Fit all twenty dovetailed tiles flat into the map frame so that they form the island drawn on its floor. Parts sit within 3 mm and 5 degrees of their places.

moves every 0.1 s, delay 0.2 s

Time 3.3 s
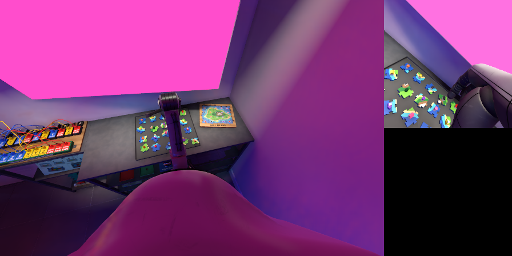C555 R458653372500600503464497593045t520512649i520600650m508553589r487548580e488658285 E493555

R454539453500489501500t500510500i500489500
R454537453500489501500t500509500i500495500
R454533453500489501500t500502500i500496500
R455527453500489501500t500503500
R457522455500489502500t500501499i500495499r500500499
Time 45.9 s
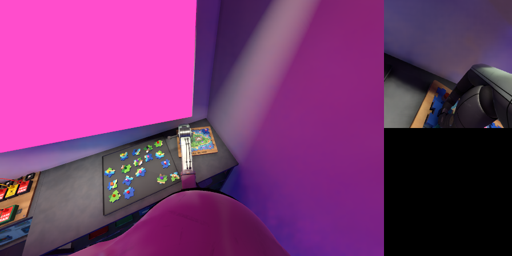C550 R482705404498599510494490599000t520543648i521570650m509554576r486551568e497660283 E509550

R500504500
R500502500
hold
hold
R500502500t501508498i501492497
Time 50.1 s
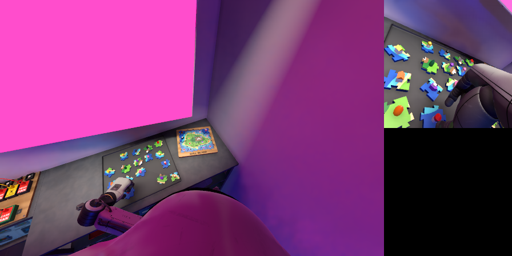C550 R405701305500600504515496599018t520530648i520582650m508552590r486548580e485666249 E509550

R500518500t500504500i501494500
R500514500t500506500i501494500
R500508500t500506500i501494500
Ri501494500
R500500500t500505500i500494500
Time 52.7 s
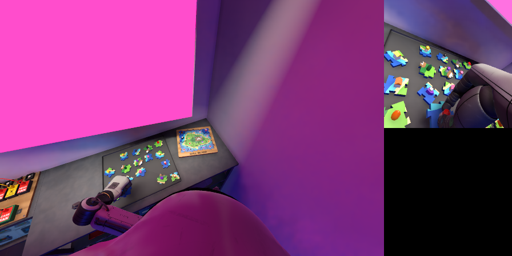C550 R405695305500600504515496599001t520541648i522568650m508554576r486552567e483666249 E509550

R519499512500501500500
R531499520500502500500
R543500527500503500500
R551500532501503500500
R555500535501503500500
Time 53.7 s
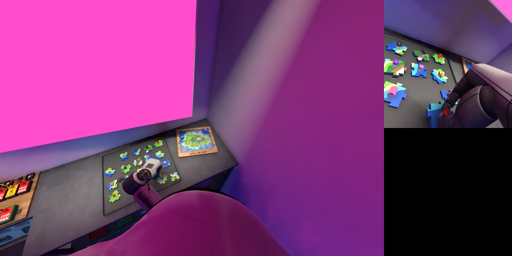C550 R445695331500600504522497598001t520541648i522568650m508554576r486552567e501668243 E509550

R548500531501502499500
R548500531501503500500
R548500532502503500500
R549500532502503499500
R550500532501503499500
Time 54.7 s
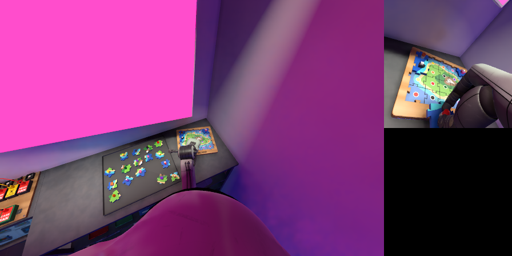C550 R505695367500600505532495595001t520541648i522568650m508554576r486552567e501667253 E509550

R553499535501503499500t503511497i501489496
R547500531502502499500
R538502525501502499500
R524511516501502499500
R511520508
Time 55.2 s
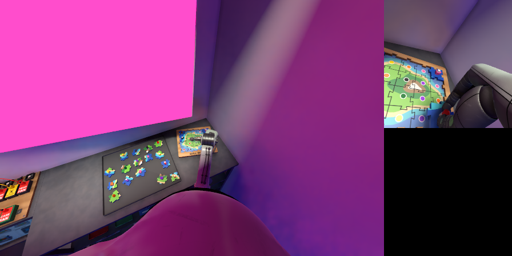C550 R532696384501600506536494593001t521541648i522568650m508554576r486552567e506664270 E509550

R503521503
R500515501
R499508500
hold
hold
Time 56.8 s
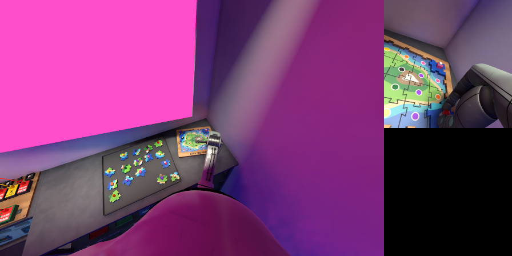C550 R535706386501600505529494596001t520540649i522568650m508554576r486552567e508664271 E509550

hold
hold
hold
R500502500t501506498i501494498
R500503500t501500500i500499500
R500503500t500499500i500501500
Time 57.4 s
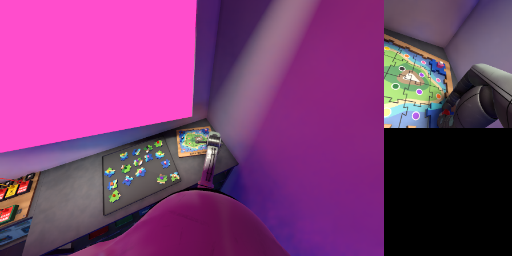C550 R535707386501600505529494596001t520540649i522568650m508554576r486552567e508664271 E509550

hold
Rt500499500i500501500
Rt500499500i500501500
Rt500494500i499505500m500500501r500500501
R500499500t499490500i498511499m500501504r500498505
R500494500t499489500m500499508r500499506
R500488500t499494500i499506500m500496507r500499506
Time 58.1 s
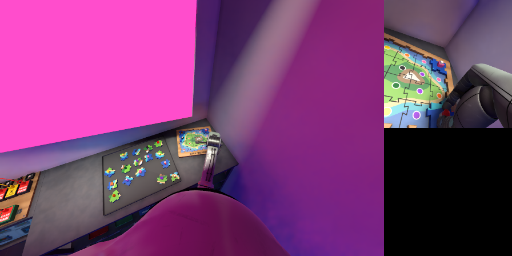C550 R535708386501600505529494596007t521537648i521572650m508554577r486552568e508664271 E509550

R499480499500499500500t500501500m500498507r500499506
R497476497500497500500t500504500m500499504r500498505
R491483492500491499500m500501504r500498505
R485494486500485498500
R478499480499478497500
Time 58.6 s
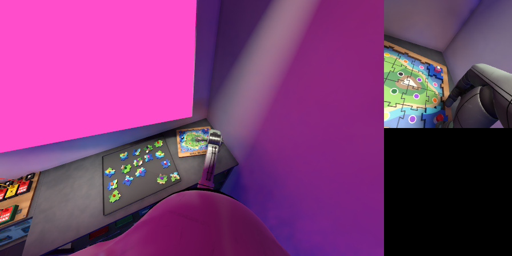C550 R534699385502600506525494597016t520531649i520581650m508552587r486549578e508664270 E509550

R473500475499473497500m499500501
R470500472500470497500
R470501471500469497500
R470501472501469497500
R470501472501469497500
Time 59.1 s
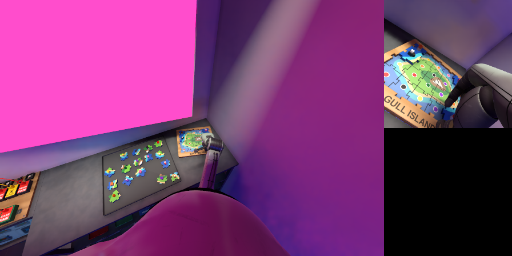C550 R520698373506600507477494597015t520532649i520580650m508552589r486548580e505666260 E509550

R469501471501469498500
R469501471501469498500
R470502471502469498500
R470504471502469499500
R470504471502469499500
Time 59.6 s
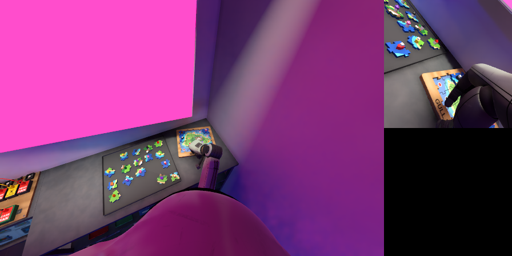C550 R505698359506599513431495572015t520532649i520580650m508552589r486548580e503667254 E509550

R471504472503469499500
R471504471503469500500
R471504471502469500500
R471503472502469500500
R472503473503470501500
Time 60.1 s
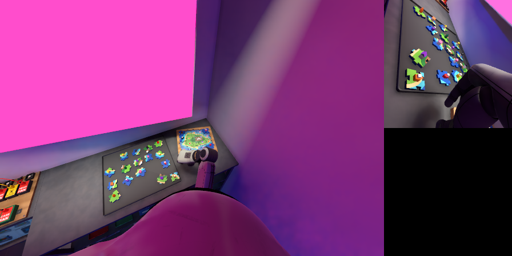C550 R486700342498597523401495515015t520532649i520580650m508552589r486548580e501668248 E509550

R476503477502474501500
R481502481501480501500
R488501488500488501500
R494501495500494501500
hold
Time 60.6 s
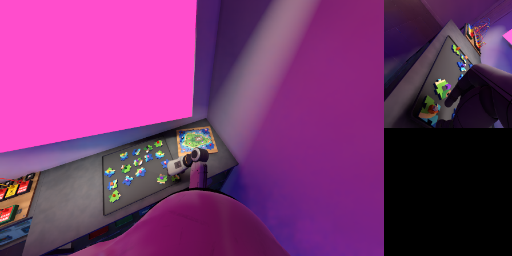C550 R473701329487596524405495468015t520532649i520580650m508552589r486548580e501668247 E509550

R500500499499499500500
hold
R500500500500500500500
R500502501t500501500i500498500
R500508500t500504500i501495500
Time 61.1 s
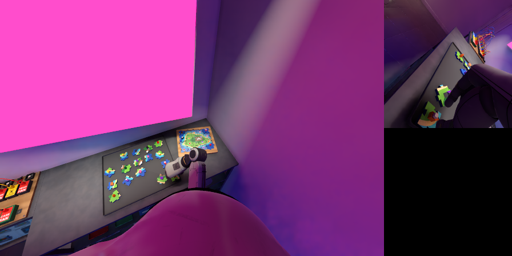C550 R472701329486596523407495464015t520532649i520580650m508552589r486548580e501668248 E509550

R500514500
R500516500t500504500i501495500
R500513500t500504500i500495500
R500507499t500504500i500495500
R500502500t500504500i500495500
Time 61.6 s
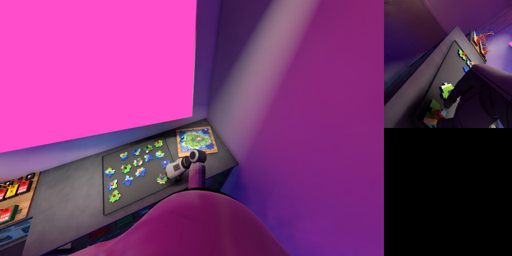C550 R472707329485596523407495464008t520537649i521575650m507552589r486548580e501668247 E509550

Rt500504500i501495500
R500500500t500504500i501495500
Rt500502499i500497499
Rt500506498i500493497m501500498r500500498
Rt501510497i502490496m501500496r500500496
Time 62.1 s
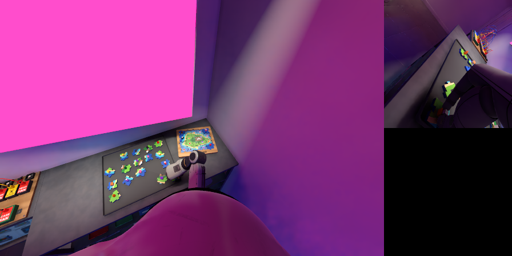C550 R472708329485596524407495464001t520541649i522569651m507552589r486548580e501668246 E509550

Rt501511496i502490496
Rt501512497i502490497m500500496r500500496
Rt501511497m500500496r500500497
R500499500i501489497m500500496r500500497
R500497500m500500496r500501497
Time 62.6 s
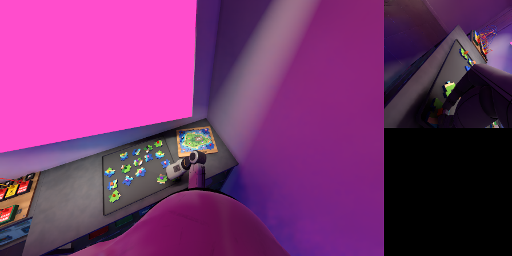C550 R472708329485596524407495464000t520542648i522569650m508552584r486548575e501668246 E509550

R500492500
R500486500m500500496r500501497
R500479500
R500475500m500501497r500501497
R500478500
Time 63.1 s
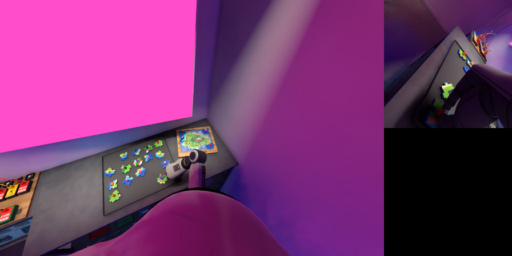C550 R472704329486596524407495464000t520542648i522568650m508552578r486550570e501668247 E509550

R500484501
R500492501m500501499r500501499
R500498500
hold
hold
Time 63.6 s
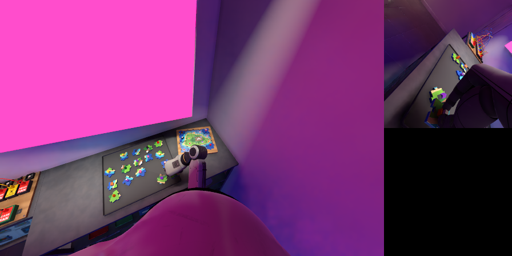C550 R472695329486596524407495464001t520542648i522568650m508554576r486551568e501668250 E509550

R502499502500501500500
R505498506500504500500
R512498514500511500500
R520499523500518500500
R527500532500525500500
R532500538500530500500
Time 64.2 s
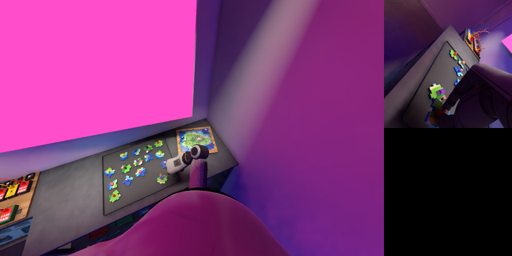C550 R476694333488596525403495476001t520542648i522568650m508554576r486551568e502667251 E509550

R534500541500531500500
R534500542501532499500
R534500542501533499500
R534499542501532499500
R535499543501532499500
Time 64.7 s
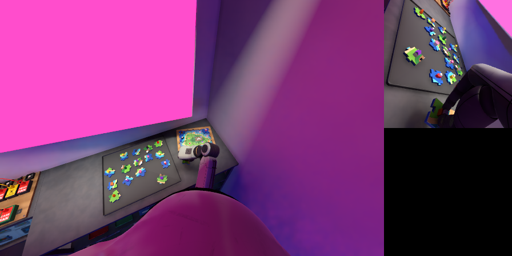C550 R495695355503596526406494532001t519542648i522568650m508554576r486551567e504667256 E509550

R535500543501533499500
R534500543501533500500
R534499543502532499500t503510497
R534499543502532499500
R533499542501531499500
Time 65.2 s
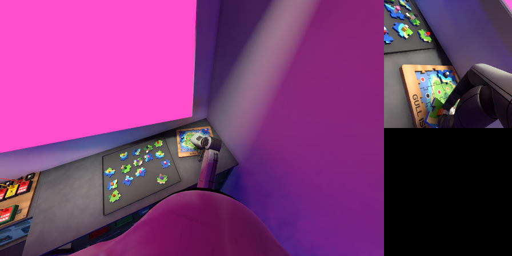C550 R515695378517597519442494581001t519542648i522568650m508554576r486551567e506665267 E509550

R529499537501527499500
R524501531501523499500
R516510520501515499500
R508518510501508498500
R502520503
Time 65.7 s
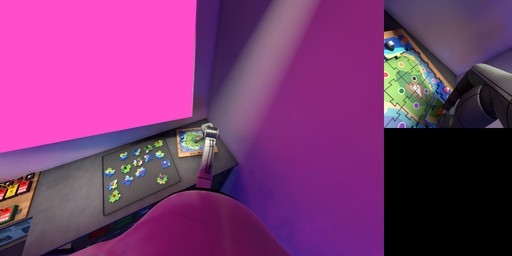C550 R531695396524597509486495599001t521541648i522568650m508554576r486551567e508661280 E509550

R499515501
R499509500501500500500
hold
hold
hold
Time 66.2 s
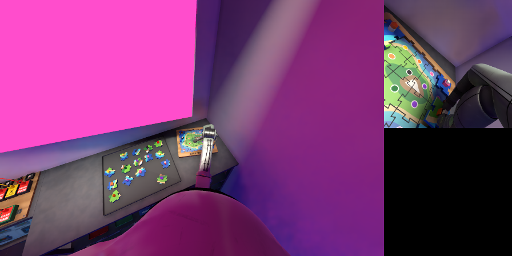C550 R533703398526596508493494600001t521541648i522568650m508554576r486551567e508661281 E509550

R500498500499498501500
R500497499498495502500
R500496499497494502500
R500496499497495502500
Rt501511497
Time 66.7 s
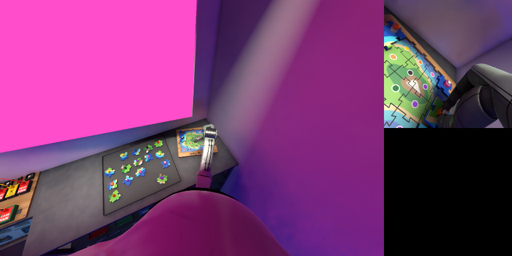C550 R533702398524597508490495599001t521541648i522568650m508554576r486551567e509660281 E509550

R500499500499499501500
hold
hold
hold
hold
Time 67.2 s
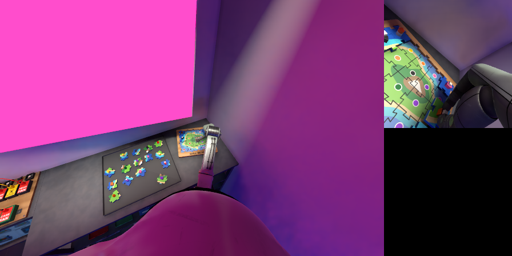C550 R533701398522597506485498599001t520541648i522568650m508554576r486551567e510659283 E509550

R500501502498502497500
R499502503497504495500
R499505503498503496500
R500507501
R500506500
R500506500
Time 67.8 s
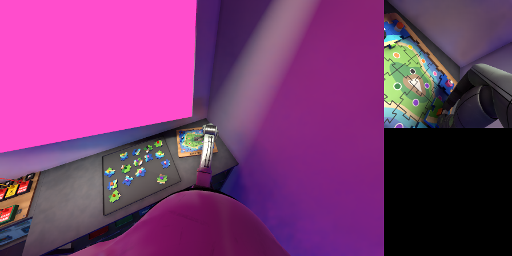C550 R533703399527596502489502599001t520541648i522568650m508554576r486551567e509659285 E509550

R500505500
R500503500
hold
hold
R500500500
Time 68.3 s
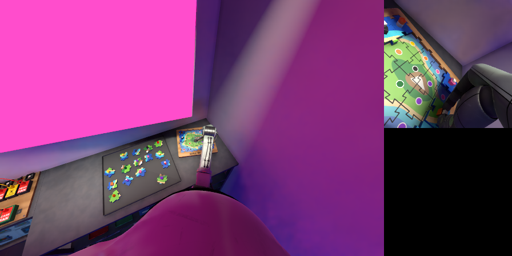C550 R533706399527596502489501599001t520541648i522568650m508554576r486551567e509659285 E509550

hold
Rt500508498i501492497
R500502500t500503499i500497499
R500503500t500499500i500501500
R500503500
Rt500499500i500501500
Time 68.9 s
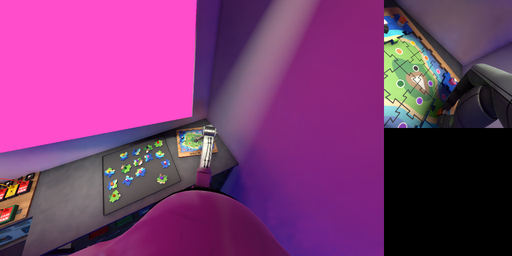C550 R533707399527596502489501599002t520540649i522569650m508554576r486551567e509659285 E509550

Ri500501500
Rt500497500i499503500
Rt500493500i499509500m500498503r500499503
R500499500t500491500i498514500m500499505r500498507
R500493500t500495500i498514499m500499509r500497508
R499487500i499506500m500500508r500498508
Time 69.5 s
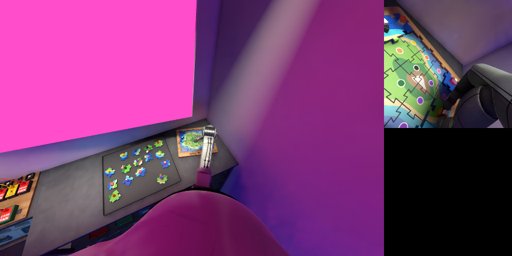C550 R533707399527596502489501599012t520533649i521577650m508553578r486550571e509659285 E509550

R497481498t500501500i500499500
R493479496500501500500i501496500r500500503
R482487489500502501500m499500503
R469496482500503502500i500498500r500500501
R456500475500505503500
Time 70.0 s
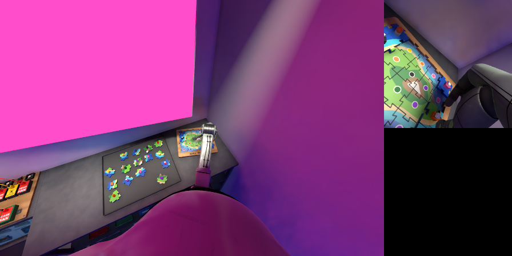C550 R530698398527596502490501599016t520532649i520581650m508552586r486548579e508659284 E509550

R447500470500506503500m500500502
R443500467500506503500
R443500467500506504500
R443501467500506504500
R443501467500506504500
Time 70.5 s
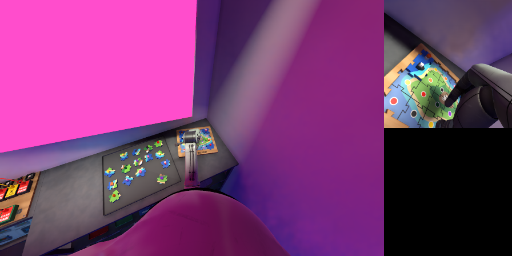C550 R500698381521598501501499600015t520532649i520580650m508552590r486548579e499665268 E509550

R443501467500506504500
R443501467500506504500
R443502468500506504500
R443503468500506504500
R442503468500505504500
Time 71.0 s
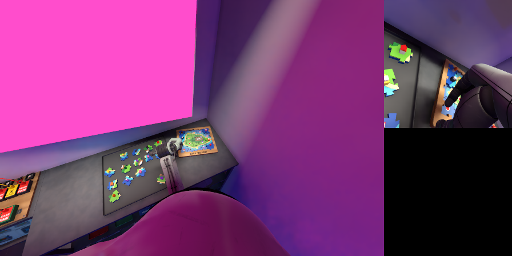C550 R468698362515599500513498599015t520532649i520580650m508552590r486548579e495667257 E509550

R442503467500505504500
R442503467500506504500
R442504467500506504500
R442504467500506503500
R442503468501506503500
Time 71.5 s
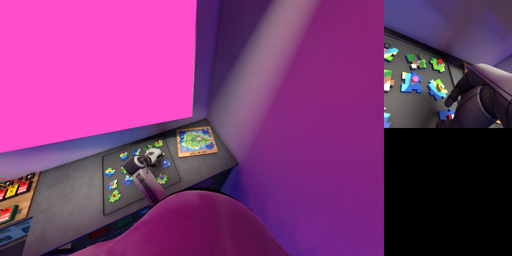C550 R435700344508600501524497597015t520532649i520580650m508552590r486548579e488666256 E509550

R442502468501506504500
R444502468500505504500
R451502472500504503500
R461501478500504503500
R476500487500503502500
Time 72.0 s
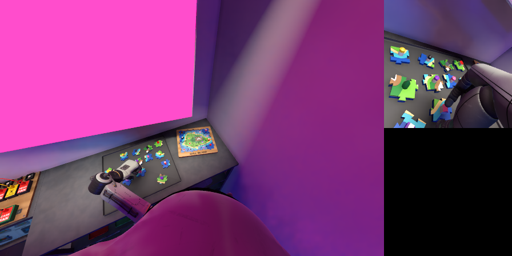C550 R407701329503600504534496594015t520532649i520580650m508552590r486548579e476664258 E509550

R488500494
hold
hold
R500499500
hold
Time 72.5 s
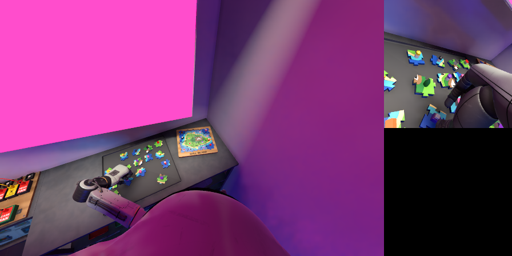C550 R398702324502600504537496593015t520532649i520580650m508552590r486548579e467661258 E509550

hold
hold
R500509501t499504500i500497500
R500517501t500505500i501495500
R500518500t500505500
R500514500t500505500i500495500
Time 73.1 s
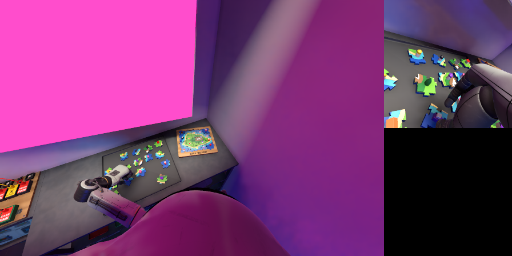C550 R398705324502600504537496593011t519535649i521578650m508552590r486548579e468661258 E509550

R500508500t500504500i500495500
Rt500504500i500495500
Rt500505500i501495500
Rt500505500i501495500
Rt500501499i500498499
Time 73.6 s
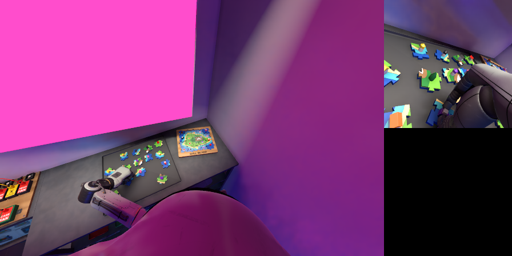C550 R398709324501600504537496593002t520541649i521571650m508552590r486548579e468661258 E509550

Rt501505498i501494498m500500498r500501499
Rt501510496i501490496m500499496r500500496
Rt501512496i502490496
Rt501511497i502489497m500500496r500500496
Rm500500496r500500497
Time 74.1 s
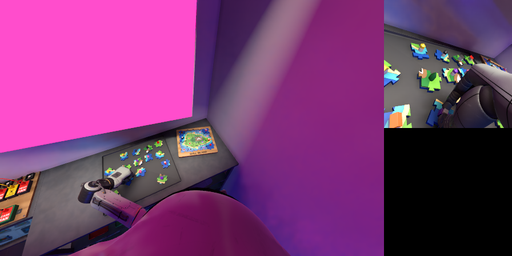C550 R398709324501600504537496593000t520542648i522569650m508552587r486548577e468661258 E509550

R500499500m500500496r500500497
R500497500m500500496r500501497
R500492500m500500496r500501497
R500486500
R500479500m500500497r500501497
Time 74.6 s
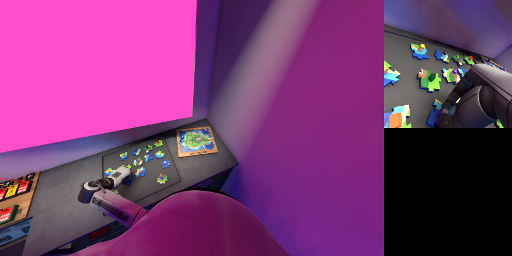C550 R398707324502600504537496593000t520542648i522569650m508552580r486549571e468661258 E509550

R500475500
R500478500m500501498r500501498
R500484500
R500491500i501490496m500502498r500502499
hold
